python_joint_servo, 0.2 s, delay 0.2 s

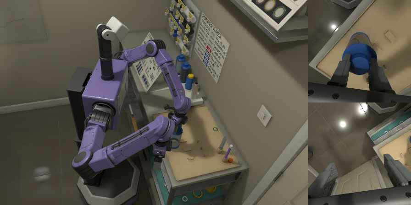R joints 169 78 43 108 -1 -156 95, 381 -410 400, 0 0 -100, 0 100 0, 94. L joints 136 -12 41 85 -6 -65 38, 466 -61 191, 0 0 -100, 54 84 0, 37. Torso joints 824. Base. Camera 376 -1026 1366, -4 70 -72, 99 13 7
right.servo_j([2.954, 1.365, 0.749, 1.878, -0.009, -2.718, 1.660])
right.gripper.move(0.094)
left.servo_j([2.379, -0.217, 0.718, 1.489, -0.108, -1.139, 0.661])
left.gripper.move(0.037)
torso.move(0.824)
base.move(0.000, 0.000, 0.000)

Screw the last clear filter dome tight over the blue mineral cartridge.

right.servo_j([2.955, 1.368, 0.748, 1.879, -0.009, -2.721, 1.662])
left.servo_j([2.586, -0.047, 0.548, 1.679, 0.018, -1.149, 0.988])
left.gripper.move(0.027)
